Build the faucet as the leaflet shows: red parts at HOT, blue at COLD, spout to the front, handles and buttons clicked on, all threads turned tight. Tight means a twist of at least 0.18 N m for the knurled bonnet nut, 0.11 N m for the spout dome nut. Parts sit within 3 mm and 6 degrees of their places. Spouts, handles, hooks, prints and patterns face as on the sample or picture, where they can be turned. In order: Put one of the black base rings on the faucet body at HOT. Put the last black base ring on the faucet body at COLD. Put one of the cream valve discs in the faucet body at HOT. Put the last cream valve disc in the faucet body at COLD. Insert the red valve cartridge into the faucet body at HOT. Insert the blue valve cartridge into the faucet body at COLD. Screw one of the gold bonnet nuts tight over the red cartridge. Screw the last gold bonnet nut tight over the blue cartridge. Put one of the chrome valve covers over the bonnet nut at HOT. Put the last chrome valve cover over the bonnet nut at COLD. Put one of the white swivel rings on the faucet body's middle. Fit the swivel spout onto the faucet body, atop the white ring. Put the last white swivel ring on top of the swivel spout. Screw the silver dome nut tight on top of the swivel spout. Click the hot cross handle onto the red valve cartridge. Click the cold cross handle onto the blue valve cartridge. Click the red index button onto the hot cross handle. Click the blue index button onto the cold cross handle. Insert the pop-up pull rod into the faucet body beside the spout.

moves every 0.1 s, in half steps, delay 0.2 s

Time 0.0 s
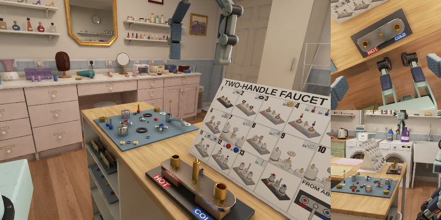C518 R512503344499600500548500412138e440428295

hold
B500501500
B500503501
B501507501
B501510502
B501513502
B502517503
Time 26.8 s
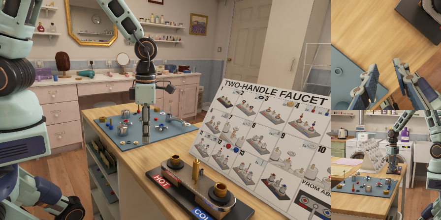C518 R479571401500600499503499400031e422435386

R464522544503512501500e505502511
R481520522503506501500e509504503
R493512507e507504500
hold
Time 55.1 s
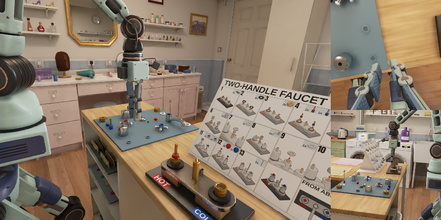C518 R467554411501600499565499424020e404429384

R432520578
R432524578
R432526578
R433526576
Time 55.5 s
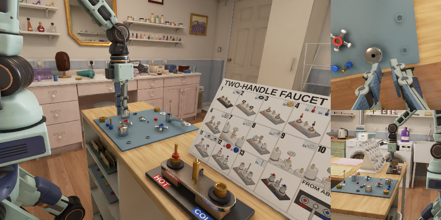C518 R452558428501600499565499424020e401429387

R439524570
R458522548
R476520528
R491514511
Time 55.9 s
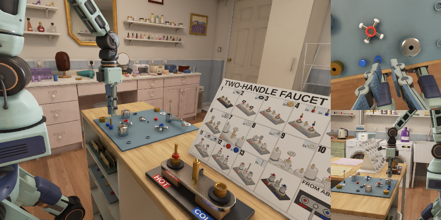C518 R439564442501600499565499424020e404430392

hold
hold
hold
R500514500
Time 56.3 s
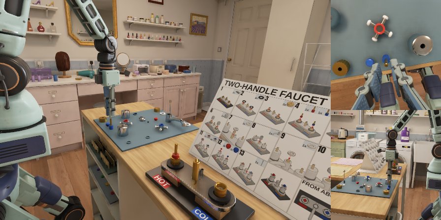C518 R438566443500600499565499424020e406431393

R502528499
R502538499
R499542498
R497534499
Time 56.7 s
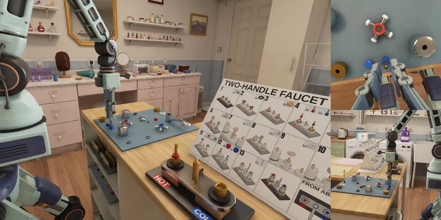C518 R438571443500600500565500424020e410432396

R500522500
hold
R500504500
R500500500
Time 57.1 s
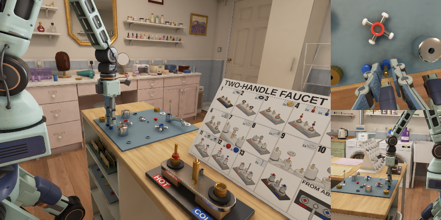C518 R438576443500600499565500424020e414434399

hold
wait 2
R500500500501500502480
hold
hold
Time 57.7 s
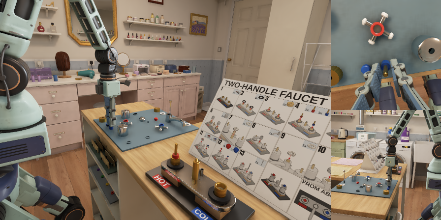C518 R438576443500600500565500424020e414434399

hold
hold
hold
R500496500
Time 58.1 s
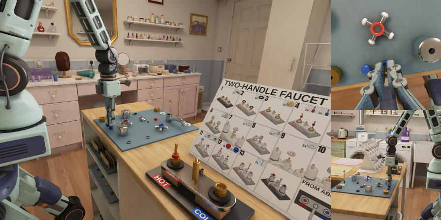C518 R438576443499600500565500424006e414434399

R500492500
R500484500
R500474500
R507462493
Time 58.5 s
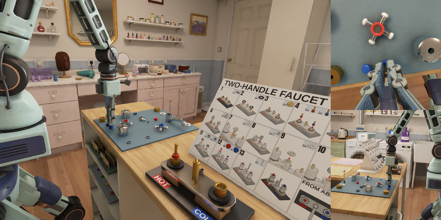C518 R438575443500600500565500424006e412433398

R522452475
R541450453
R558458432
R568470422499500498500
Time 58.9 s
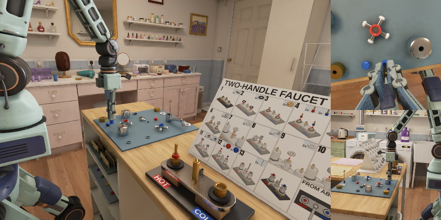C518 R441566439500600500565501424006e405430391

R572476417
R574480416
R574482416
R574482416
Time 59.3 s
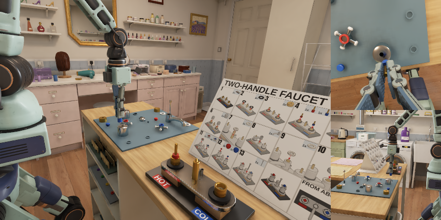C518 R456559423500600501565501424006e403429386

R573482415
R572482417
R574482416497500499500
R574482416e540510478
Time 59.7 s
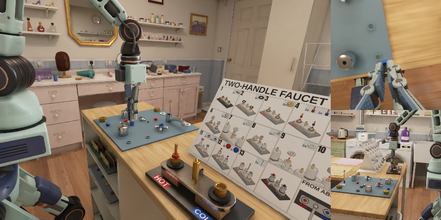C518 R473555404500600501565501424006e408430383

R574482416
R573482415
R574482416
R572484417
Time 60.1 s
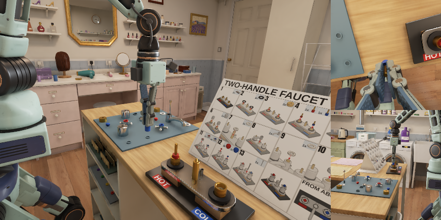C518 R489551386499600500565501424006e418433378

R574488416
R574494416
R574500416
R572508417
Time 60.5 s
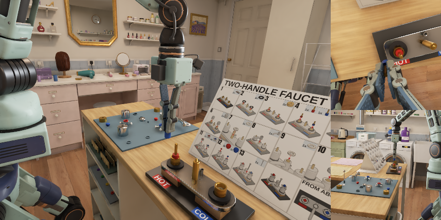C518 R505548368499600501565501424006e429438372

R572514417
R572522420
R568530425
R555534439
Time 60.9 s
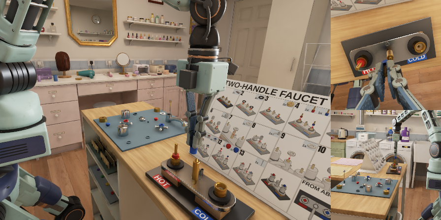C518 R522550349499600501565501424006e444449364

R533534463
R515524483
hold
R500502500
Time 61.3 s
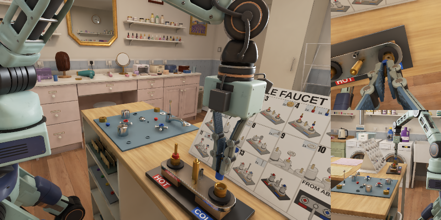C518 R532557338499600501565501424006e452458359

hold
hold
R499502503
R501506502
R501508502
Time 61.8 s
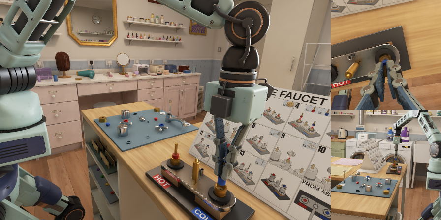C518 R532558338500600500565500424006e452458359

R501510502
R500510500
R500510500
R500506500
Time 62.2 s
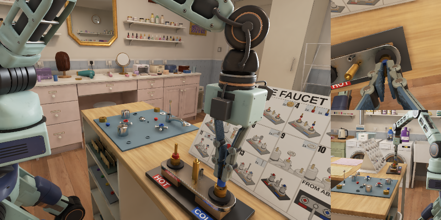C518 R532560338500600500565500424006e452459359

hold
hold
R500508500
R500514500
R500522500
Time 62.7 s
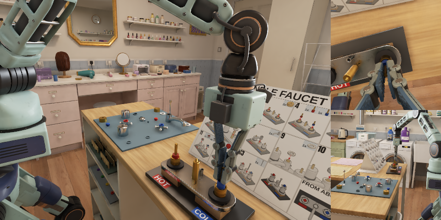C518 R532561338500600500565500424006e453459359

R500526500
R500528500
R500530500
R500532500
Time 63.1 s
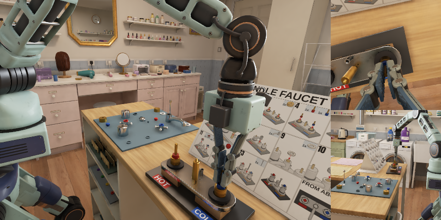C518 R532563338501600500565500424006e453460358

hold
hold
R500516500
R500504500
R500500500
